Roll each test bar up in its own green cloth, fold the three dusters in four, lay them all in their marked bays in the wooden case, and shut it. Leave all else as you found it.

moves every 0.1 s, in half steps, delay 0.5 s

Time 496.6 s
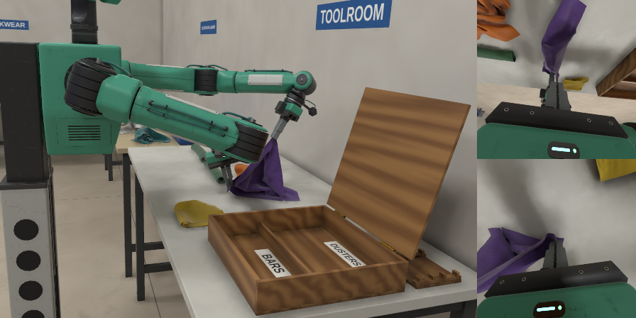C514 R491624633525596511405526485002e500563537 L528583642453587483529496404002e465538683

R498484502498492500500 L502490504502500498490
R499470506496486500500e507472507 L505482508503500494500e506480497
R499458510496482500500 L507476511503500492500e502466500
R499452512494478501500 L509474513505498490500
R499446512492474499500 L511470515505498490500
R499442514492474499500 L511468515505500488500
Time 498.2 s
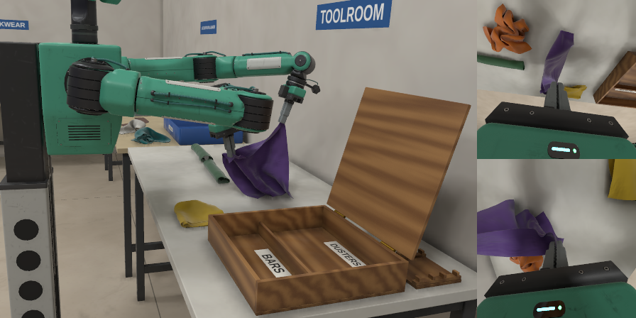C514 R491598639521597509421522443002e503544544 L535570651470595490530499405002e463526687

R499428514494466499500 L520468524503498492500e502474478
R501430512494466499500 L520466522505500491500
R499440510494470501500 L516474519503500492500
R499446508494474501500 L516476517503500492500
R499456508494478501500 L511480515
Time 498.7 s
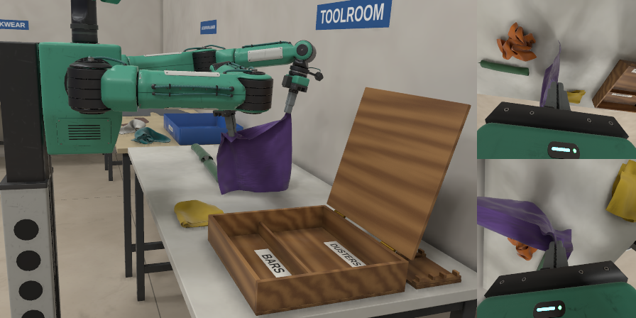C514 R492580643518598508441518421002e503531548 L541561657478597492531499405002e463521686

R497466506496484500500 L507482509502500496500
R496480500498492500500 L502490504
hold
L498498498
hold
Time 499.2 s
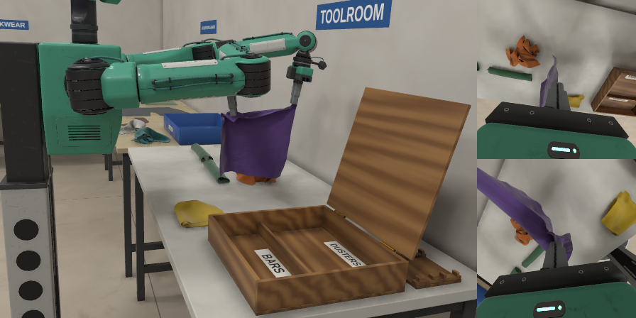C514 R492563647516598508467513407002e502522552 L547554663485599495531500405002e464515682

hold
hold
hold
hold
hold
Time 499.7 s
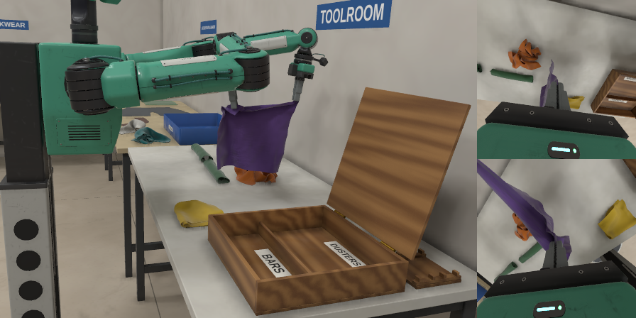C514 R493558648516598507474511404002e501519554 L548552665486599495531500405002e464514680

hold
hold
hold
hold
hold
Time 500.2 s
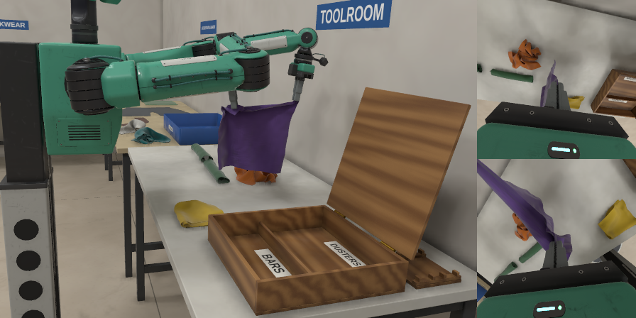C514 R493558648516598507474511404002e501519554 L548552664486599495531500405002e464514680

hold
hold
hold
hold
hold
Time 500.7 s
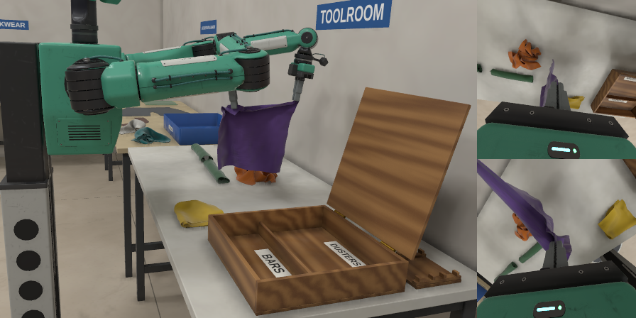C514 R493558648516598507474511404002e501519554 L548552665486599495531500405002e464514680

hold
hold
hold
hold
hold
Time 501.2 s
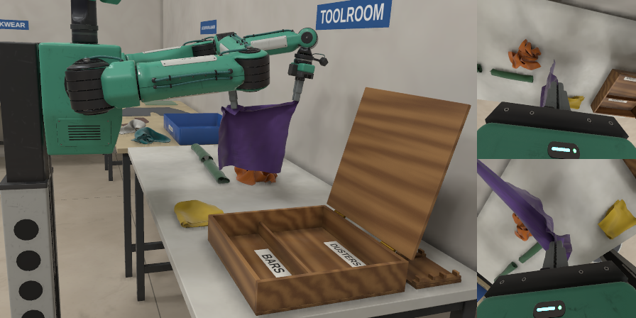C514 R493558648516598507474511404002e501519554 L548552665486599495531500405002e464514680

hold
hold
hold
hold
R494500499
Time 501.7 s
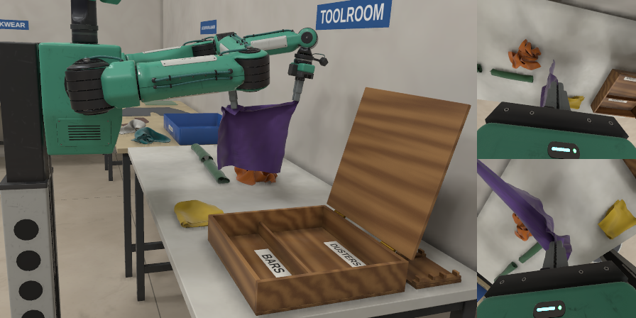C514 R493558648516598507474511404002e501519554 L548552665486599495531500405002e464514680

R492500501 L492498501 B501499500
R486500503 L488498503 B503497500
R482502504 L484500505 B506495500
R480502504 L482500504 B507494500
R478502506 L480500506 B508493500
R473500508 L475498508 B510492500
R469498509 L471496509 B511492500
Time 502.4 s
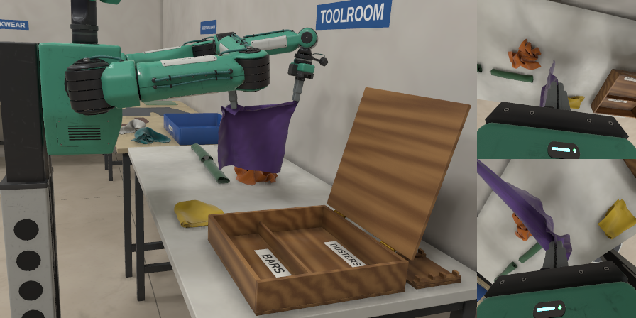C514 R492558648516598507474511404002e501519554 L548552665486599496531500405002e464514681

R469500509 L471498511 B512491499
R469502509500500500500 L469500511 B512490499
R467500509 L469498509 B512490500
R467500509 L471498509e483500530 B512490500
R467500509 L469498511e482498528 B512491500
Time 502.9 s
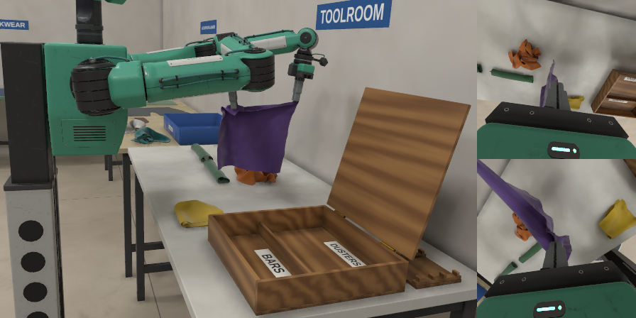C514 R492559648516598507474511404002e505519555 L548552665486599496531500405002e465514688

R471500509 L471498509 B511491500
R473500508 L474498506 B509492500
R476500506 L478496506 B508493500
R478500502 L480496504 B507495500
R482500502 L484498503 B506496500
